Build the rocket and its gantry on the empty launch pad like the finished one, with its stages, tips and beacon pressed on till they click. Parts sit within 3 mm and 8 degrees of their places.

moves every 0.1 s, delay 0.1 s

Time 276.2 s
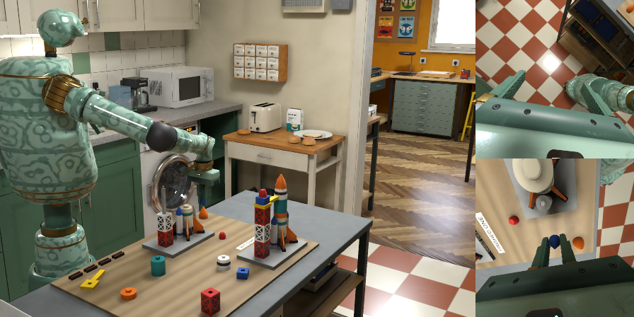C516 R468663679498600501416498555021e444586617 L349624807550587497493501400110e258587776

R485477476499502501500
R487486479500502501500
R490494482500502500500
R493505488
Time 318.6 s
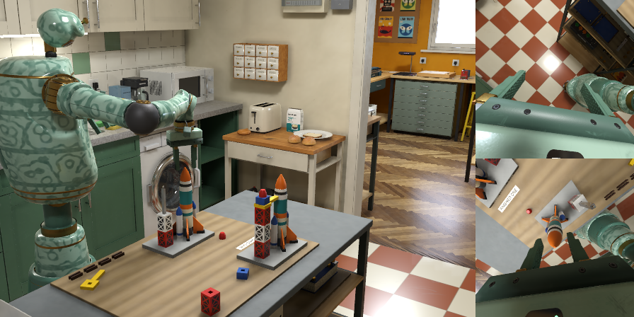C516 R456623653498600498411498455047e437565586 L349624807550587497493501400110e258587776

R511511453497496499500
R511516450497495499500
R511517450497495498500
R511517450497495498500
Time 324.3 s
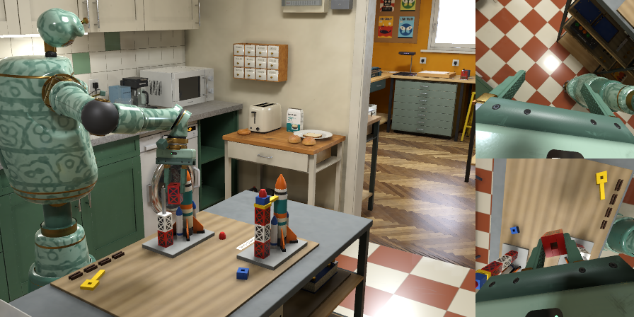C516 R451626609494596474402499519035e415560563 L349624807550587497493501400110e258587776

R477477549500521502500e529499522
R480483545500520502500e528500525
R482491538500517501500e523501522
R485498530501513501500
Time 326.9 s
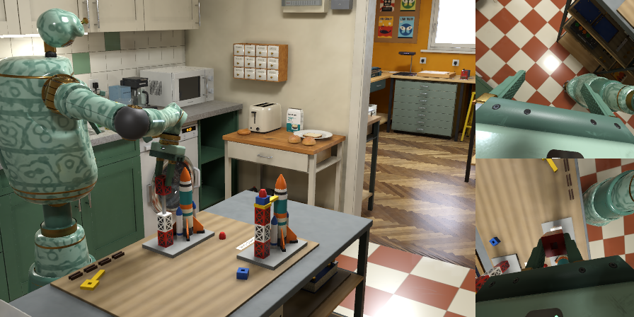C516 R439632635482596478418498557035e432568578 L349624807550587497493501400110e258587776

R500530500
R500527499
R500520500
R500514500500500500512
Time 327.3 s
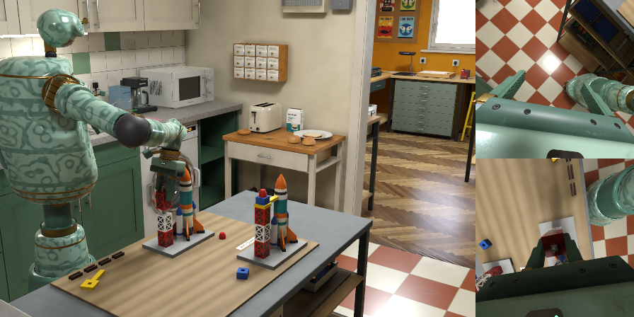C516 R438645635483596478418498557035e431573580 L349624807550587497493501400110e258587776

R500507499
R500502499
hold
R500498500
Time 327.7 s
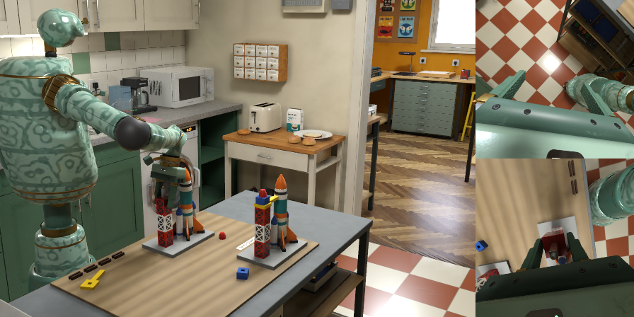C516 R439649635482596478418498557047e431575580 L349624807550587497493501400110e258587776

R500491500
R500483500
R499479499
R497478497
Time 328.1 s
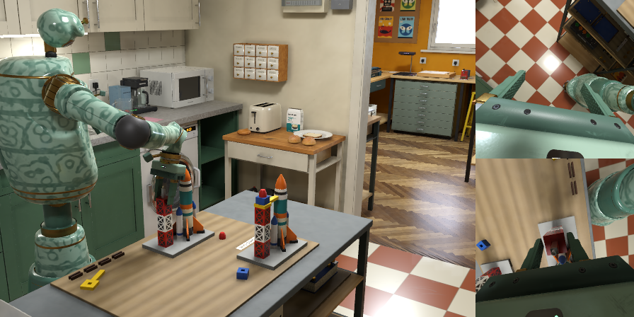C516 R439645635483596479418498557047e431573579 L349624807550587497493501400110e258587776

R491482489500498500500
R484489479500496500500
R477498469500494501500
R472506464500493501500
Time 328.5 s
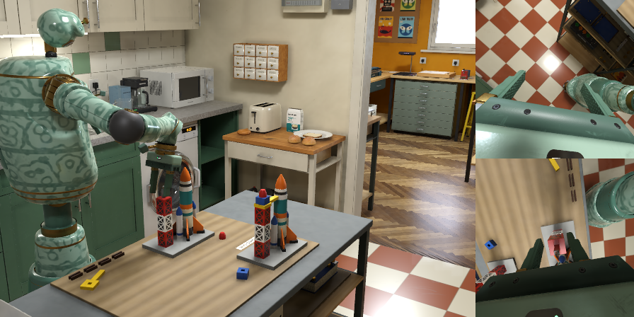C516 R435638631484596478416498555047e427569574 L349624807550587497493501400110e258587776

R471514463500492500500
R472520463499493500509
R473523464499493500500
R474524464500493500500
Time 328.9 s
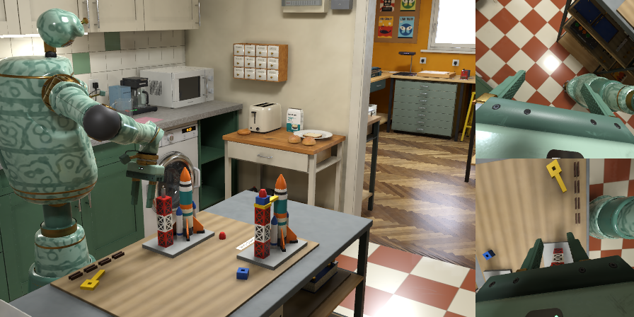C516 R423643615486596477411498545052e414563562 L349624807550587497493501400110e258587776

R473525464500493500500
R473525465500493500500
R473524465500493500500
R474525465500493500500
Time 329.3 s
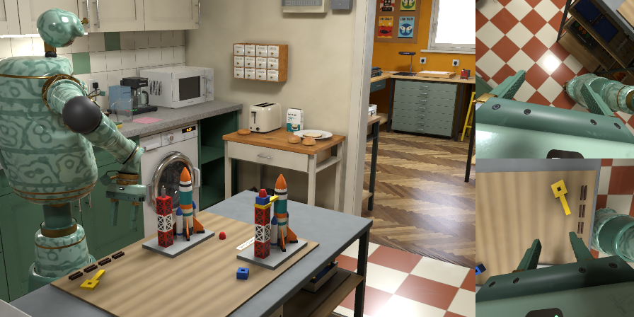C516 R411654599488596476407498536056e405557557 L349624807550587497493501400110e258587776

R474526465500493500500
R475527467500493500500e494498497
R477526470500494500500e498503499
R480525474500495500500e501508500
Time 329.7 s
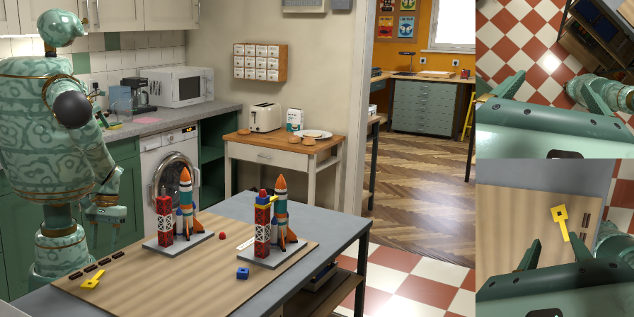C516 R400665584491596475404498526056e401554555 L349624807550587497493501400110e258587776

R485522480500496500500
R491519486500497500500
R495515493
R498511498
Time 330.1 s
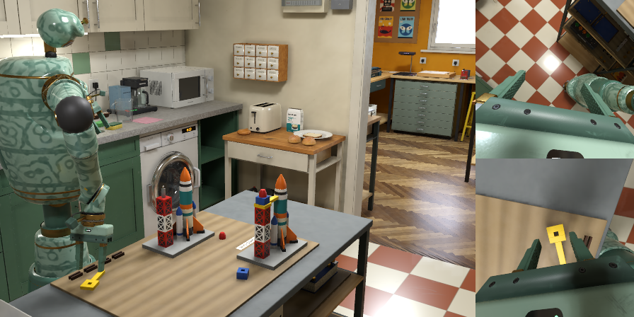C516 R393675575492596475402498520056e402558556 L349624807550587497493501400110e258587776

R500505500
hold
R500500501
hold
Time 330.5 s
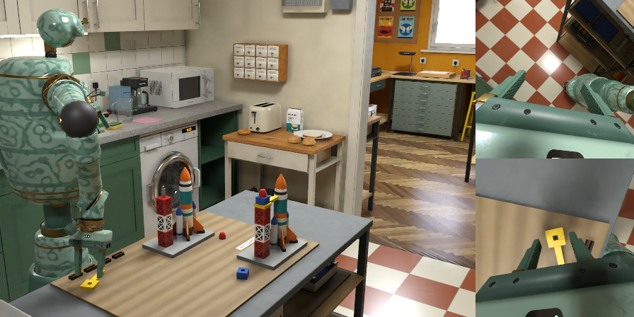C516 R393678574492596474402498520056e404560557 L349624807550587497493501400110e258587776

R500501500
R500504500
R500508500
R500511500
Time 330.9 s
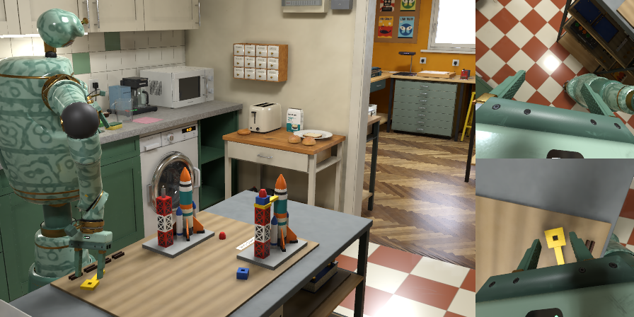C516 R393679575492596474402498520056e404561557 L349624807550587497493501400110e258587776

R500513500
R500512501
R500509500
R500505500
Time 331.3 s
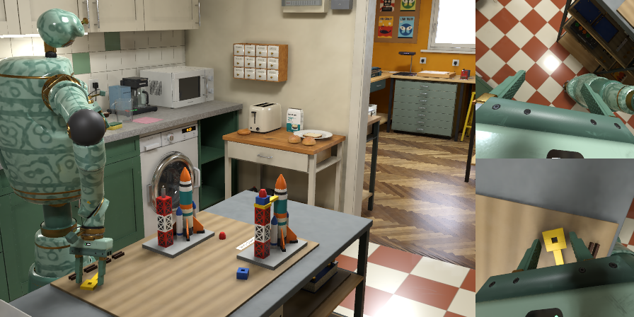C516 R393685575492596474402498520056e407566559 L349624807550587497493501400110e258587776

R500502500
hold
hold
R500500500500500500460
R500500500500500500460
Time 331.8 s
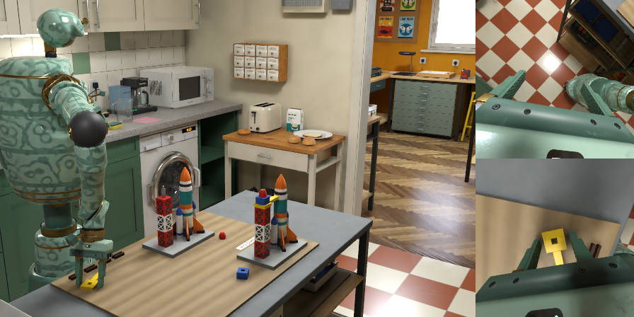C516 R393686575492596474402498520056e408567559 L349624807550587497493501400110e258587776

R500500500500500500460
R500500500500500500490
R500495500500500500490
R500487500500500500490
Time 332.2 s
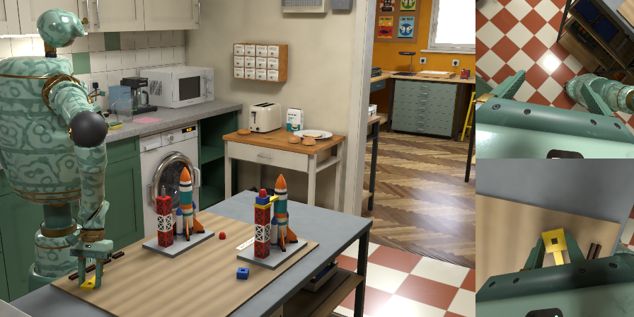C516 R393685575492596474402498520039e408568559 L349624807550587497493501400110e258587776

R505480502500501500500
R513476504500502500500
R522471506500503500500
R530467510500504500500
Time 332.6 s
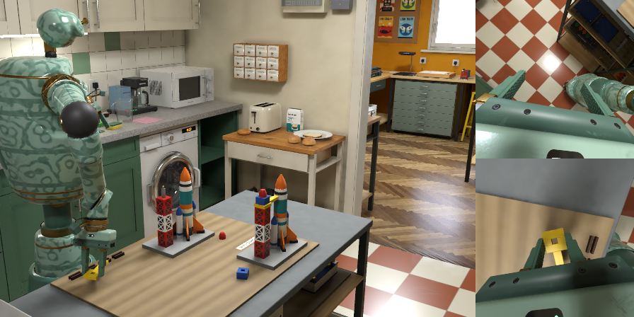C516 R397676576492596475403498522039e404561557 L349624807550587497493501400110e258587776

R534464513500505500500
R535462515500505500500
R534462518500505500500
R533462520500506500500
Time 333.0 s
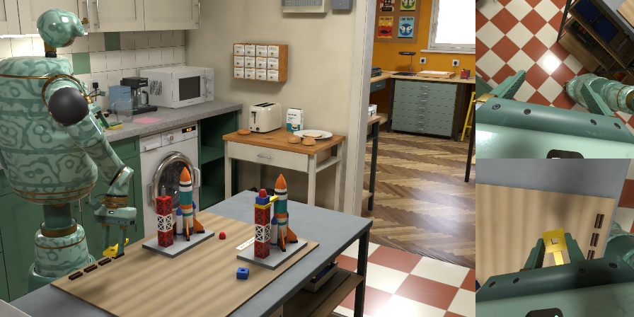C516 R411661582490596476404498529039e399552555 L349624807550587497493501400110e258587776

R532462523500506500500
R530463525500506500500
R527463527500506500500
R525463530500506500500
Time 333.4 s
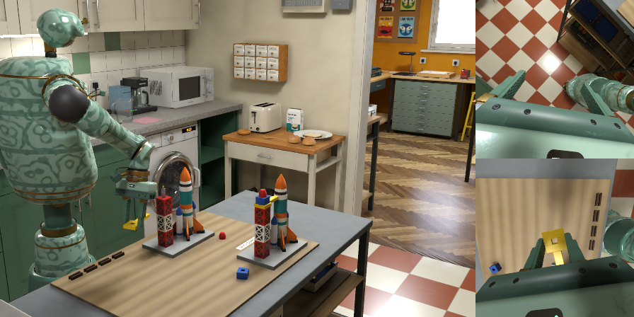C516 R424645592488596476407497537039e399551555 L349624807550587497493501400110e258587776

R523464533500507500500
R521465536499507500500
R519469541499507500500
R517475545500507500500
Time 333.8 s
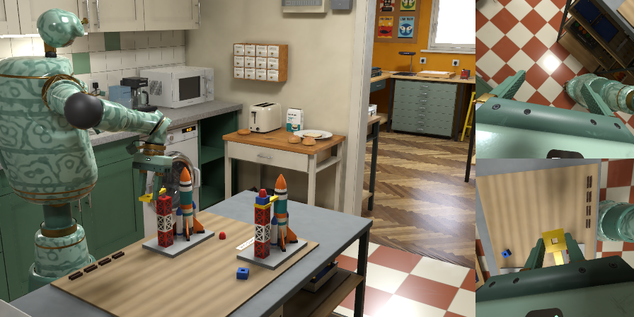C516 R434629607486596477411498545039e407555558 L349624807550587497493501400110e258587776

R513482547500507500500e539523526
R509489548500507500500e539519531
R506495544500506500500
R502500537500505500500
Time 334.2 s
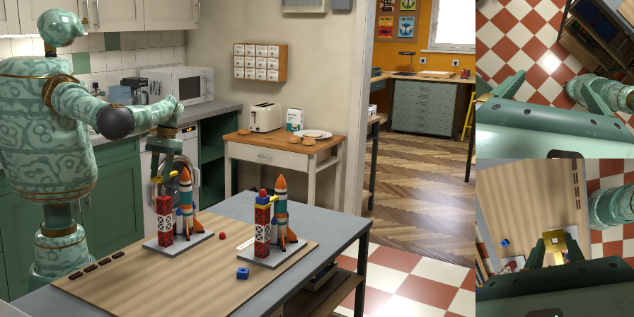C516 R439623627483596477416498553039e423565569 L349624807550587497493501400110e258587776

R501506526
R500513514501502500500
R499516505
R500514501
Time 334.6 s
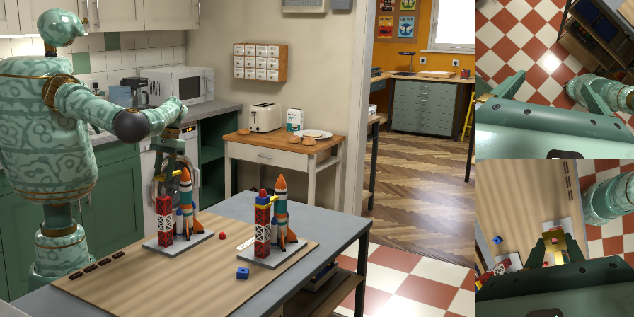C516 R439626636482596478418498557039e431570578 L349624807550587497493501400110e258587776

R500509500
R500504500
hold
hold
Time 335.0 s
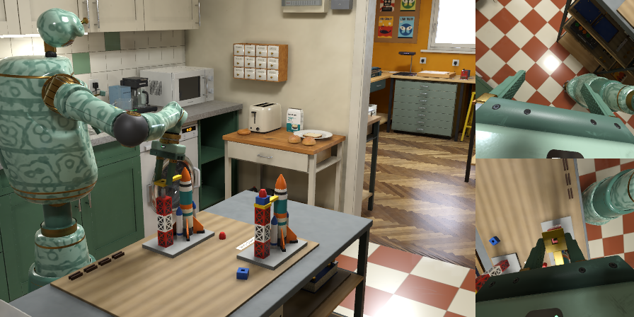C516 R439630636482596479418498557039e431572578 L349624807550587497493501400110e258587776

R500501499
R500503499
R500505499
R499507500
R499509500
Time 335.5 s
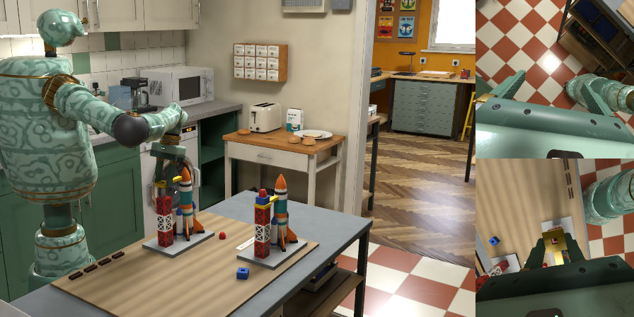C516 R439631636482596479418498557039e430572578 L349624807550587497493501400110e258587776

R500509500
R500505500
hold
hold
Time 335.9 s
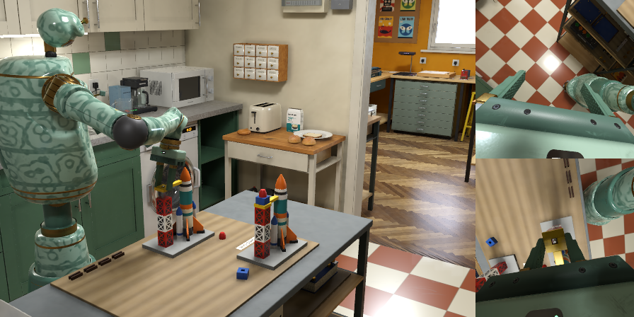C516 R439635636482596479418498557039e430574578 L349624807550587497493501400110e258587776

R500507500
R500515500
R500516499
R500512500500500499512
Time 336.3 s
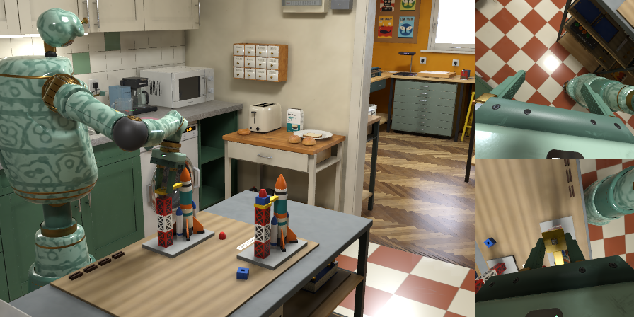C516 R439638636482596479418498557039e430575579 L349624807550587497493501400110e258587776

R500506500
hold
hold
R500498499
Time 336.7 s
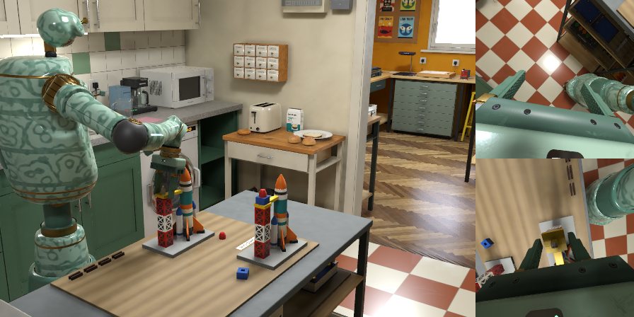C516 R439641636483596479418498557051e430577579 L349624807550587497493501400110e258587776

R500490499
R501481500
R503475498501502500500
R508472494502505499500
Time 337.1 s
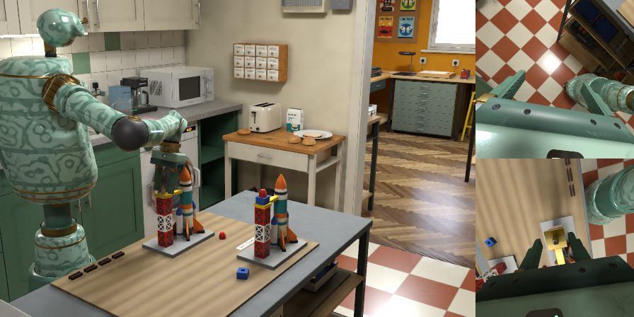C516 R439636636483596479418498557051e430575578 L349624807550587497493501400110e258587776

R520478485503511497500
R532488476505517495500
R540504471507521494500
R543519469507522492497
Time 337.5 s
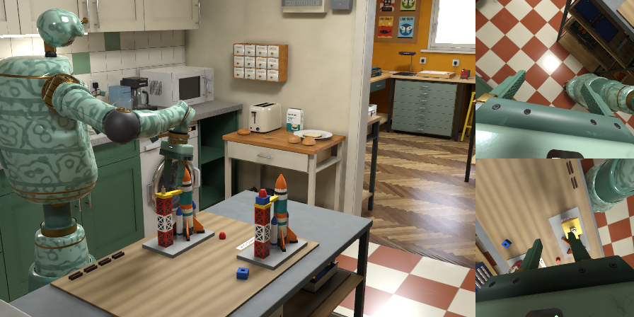C516 R450628629485598488431498572051e426568573 L349624807550587497493501400110e258587776

R543529469506522491500
R542535470505521491500
R541537471504521490500
R541537471503521490500
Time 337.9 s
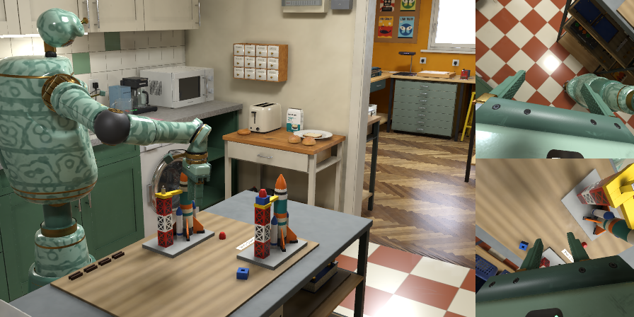C516 R468641616494600500458498591048e421568568 L349624807550587497493501400110e258587776

R541537470502520490500
R541537470502520490500
R540537470501521489500
R539537471500520489500
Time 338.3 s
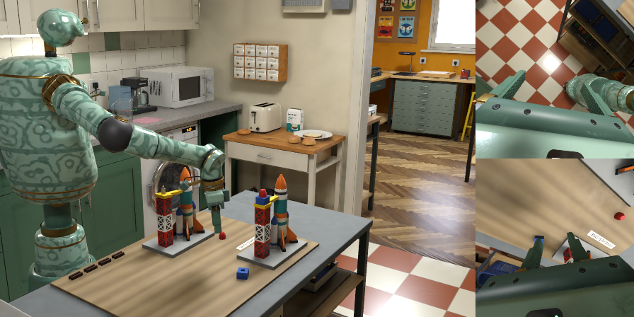C516 R487657603509600503488498599048e422573570 L349624807550587497493501400110e258587776

R535534473500518491500
R531530477499516492500
R523527483499512493500
R516523489499508495500
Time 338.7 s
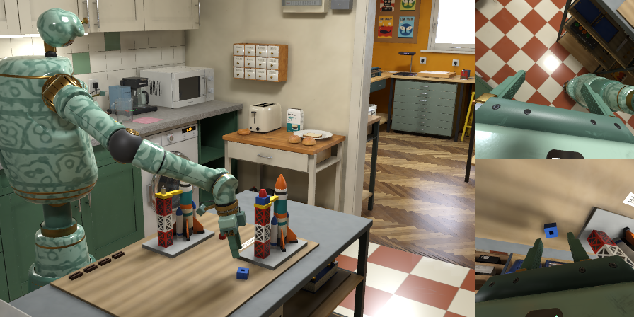C516 R501671592521598498514499599048e427583578 L349624807550587497493501400110e258587776

R508518494499504497500
R502513499
R500508501
hold
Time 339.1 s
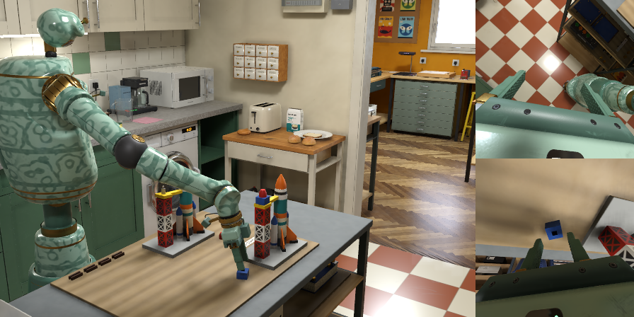C516 R505678589524597496519499598048e429589584 L349624807550587497493501400110e258587776

hold
hold
hold
R500504500
R500508500
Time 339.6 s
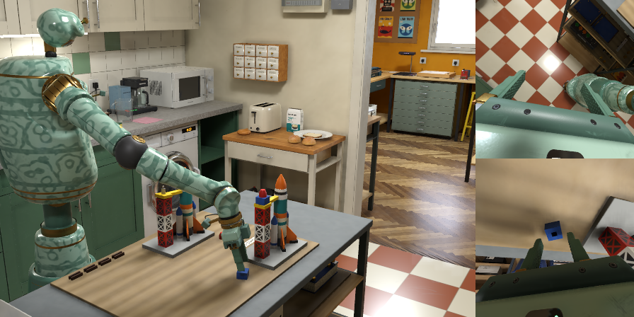C516 R505679590524597496519499598048e429589585 L349624807550587497493501400110e258587776

R500512501
R500514500
R499513500
R499509500
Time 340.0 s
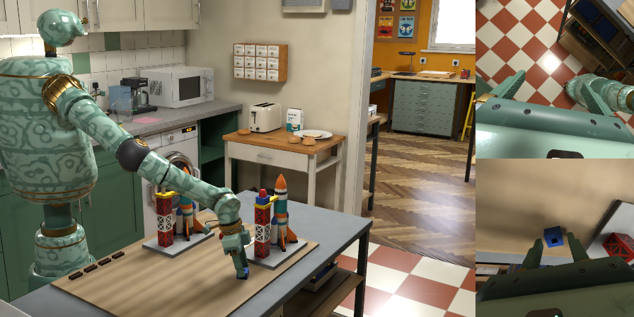C516 R505684590524597496519499598048e430593589 L349624807550587497493501400110e258587776

R500505499
R500502500500500500460
R500500500500500500460
R500500500500500500469
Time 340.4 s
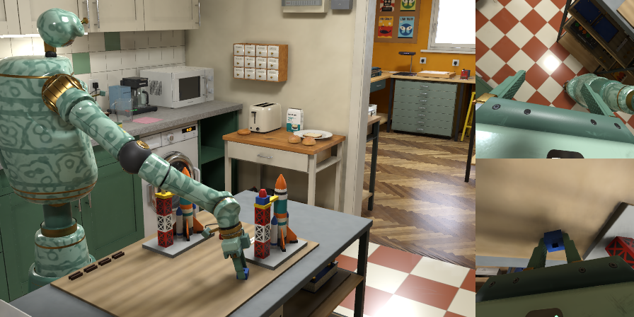C516 R505686590525597496519499598031e430595591 L349624807550587497493501400110e258587776

hold
R500499500
R500492500
R499484500500499500500
R495480504500494500500
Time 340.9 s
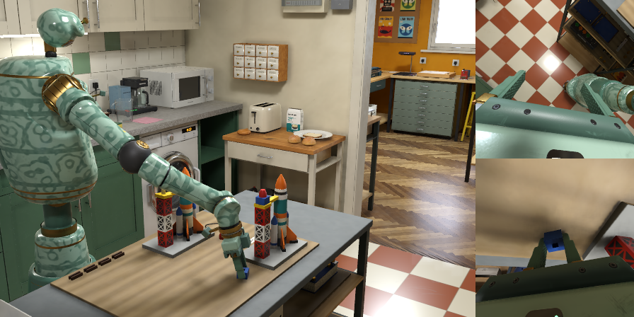C516 R505685590525597496519499598031e430594590 L349624807550587497493501400110e258587776

R490479508500488500500
R484475513500481501500
R479471517500474501500
R476468520501470500500
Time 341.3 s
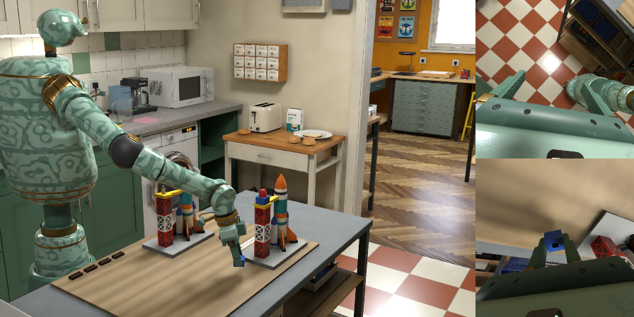C516 R501676593525597500502500600031e426586579 L349624807550587497493501400110e258587776

R474467522501467500500
R473468522501466501500
R473469523500466501500
R472470523500466501500
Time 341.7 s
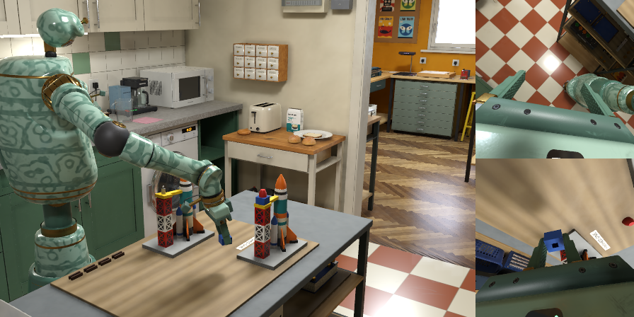C516 R490662602522597512456499590031e420575568 L349624807550587497493501400110e258587776

R471470522500465501500
R471471522501465501500
R472472522501465501500
R471473522501465500500
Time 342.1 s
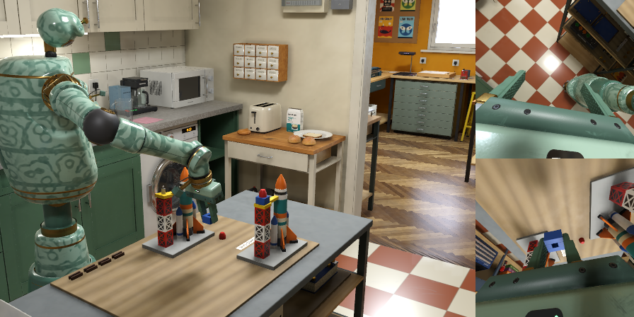C516 R477649611513597521418499557031e415566563 L349624807550587497493501400110e258587776

R471474522500465500500
R471474522500465501500
R471474522500465501500
R471475521501465500500
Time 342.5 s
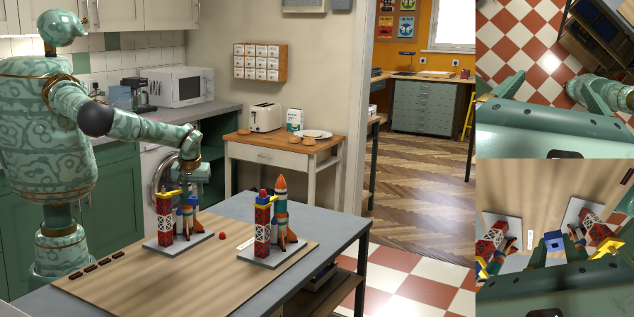C516 R464637620501597525400498509031e413561561 L349624807550587497493501400110e258587776

R471476520501465500500
R471478521500464501500
R472481521500465501500
R474485518500468501500
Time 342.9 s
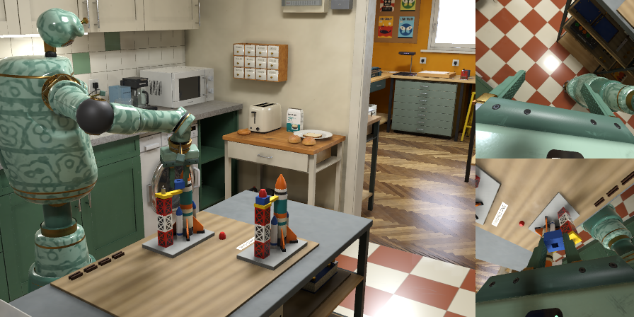C516 R451627629488597523409499458031e413560562 L349624807550587497493501400110e258587776

R477490516500472500500
R482495512500477500500
R486500510501483501500
R491508506501489501500
